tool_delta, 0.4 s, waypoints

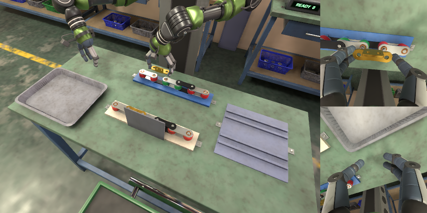R -296 479 639, 0 100 0, -71 0 71, 44, tips 0 -31 145, 12 30 147, -12 30 147. L 9 505 619, 1 100 -2, -91 2 42, 83, tips 0 50 145, 12 -49 147, -12 -50 146. Base. Camera 1439, 2 78 62, 100 -2 0

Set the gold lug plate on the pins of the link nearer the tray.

R500500500500500500501t500500500i500500500m500500500 L502500525500501500485t500489500i500509500m500510500 B500500500
